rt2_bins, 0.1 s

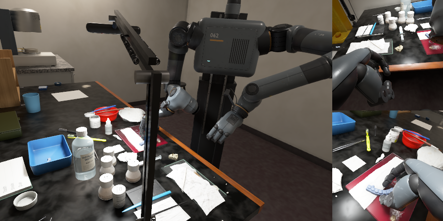R 349 -299 28, 35 -9 -93, -44 -90 -8, 9, tips 17 29 123, 25 64 125, 6 44 75, -13 40 66. L 347 -27 65, -26 -34 -90, -90 43 10, 3, tips 17 -33 108, 25 -60 109, 6 -44 75, -13 -40 67. Camera 1078 -119 454, -92 -13 -37, -17 98 7

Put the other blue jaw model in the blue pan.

0 128 128 126 128 128 128 231 128 126 128 128 131 128 128 128 129 128 128 128 128 128 128 128 128 128 246 128 128 128 128 128 128 128 128 128 128 128 128
